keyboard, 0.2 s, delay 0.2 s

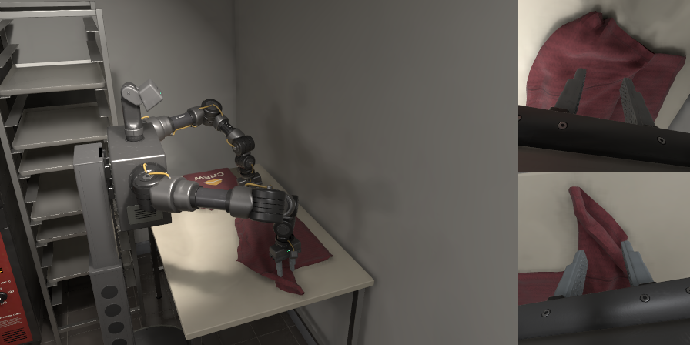R 108 999 1265, 6 100 3, -85 7 -52, 44. L -21 986 1796, 18 98 6, 94 -19 29, 45. Base. Camera 1079, 0 43 90, 100 -1 0

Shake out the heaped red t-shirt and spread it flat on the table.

R> a25 f2 w20 q2 j1 z4 L> a20 f6 s31 k1 e1 j3 z3
